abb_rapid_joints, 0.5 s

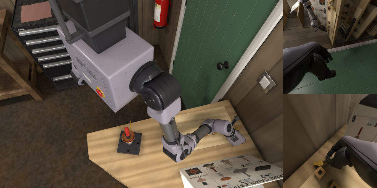R joints -6 22 76 -20 -46 130, 449 -530 47, 62 7 -78, -10 -98 -17, 0, tips 12 42 123, 21 51 125, 5 43 70, -11 40 62, -27 38 57. L joints -19 11 124 60 -58 -122, 416 173 170, 83 -14 -54, 16 99 -1, 33, tips 15 -23 124, 23 -70 125, 5 -70 125, -11 -40 66, -27 -38 59. Torso joints 644. Base. Camera -207 -407 1100, 34 39 -85, 73 -68 -1
T_ROB_R: MoveAbsJ [-5.9,22.0,75.6,-19.7,-45.7,130.2], vmax, fine, tool0;
T_ROB_R: g_MoveTo 0.0;
T_ROB_R: Set_thumb [12.5,41.8,123.1];
T_ROB_R: Set_index [20.7,50.8,124.7];
T_ROB_R: Set_middle [5.0,42.8,70.3];
T_ROB_R: Set_ring [-11.4,40.2,62.2];
T_ROB_R: Set_little [-27.2,37.9,56.6];
T_ROB_L: MoveAbsJ [-19.3,11.4,123.5,59.8,-58.0,-121.9], vmax, fine, tool0;
T_ROB_L: g_MoveTo 32.9;
T_ROB_L: Set_thumb [14.6,-22.5,124.2];
T_ROB_L: Set_index [22.6,-70.4,125.1];
T_ROB_L: Set_middle [5.0,-70.5,124.8];
T_ROB_L: Set_ring [-11.3,-39.9,65.6];
T_ROB_L: Set_little [-27.1,-37.9,59.4];
Set_torso [643.6];
Set_base [0.0,0.0,0.0];

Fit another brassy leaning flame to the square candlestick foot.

T_ROB_R: MoveAbsJ [-4.6,22.4,76.2,-16.1,-47.6,126.3], vmax, fine, tool0;
T_ROB_R: g_MoveTo 0.2;
T_ROB_R: Set_thumb [15.1,38.7,123.5];
T_ROB_R: Set_index [21.1,54.8,125.4];
T_ROB_R: Set_middle [5.0,43.3,73.8];
T_ROB_R: Set_ring [-11.3,40.3,65.7];
T_ROB_R: Set_little [-27.1,37.9,58.2];
T_ROB_L: MoveAbsJ [-19.2,11.4,123.5,59.7,-58.0,-122.0], vmax, fine, tool0;
T_ROB_L: g_MoveTo 33.0;
T_ROB_L: Set_thumb [14.7,-21.9,124.2];
T_ROB_L: Set_index [22.9,-70.9,125.1];
T_ROB_L: Set_middle [5.0,-70.9,124.8];
T_ROB_L: Set_ring [-11.4,-39.9,65.7];
T_ROB_L: Set_little [-27.1,-37.9,59.5];
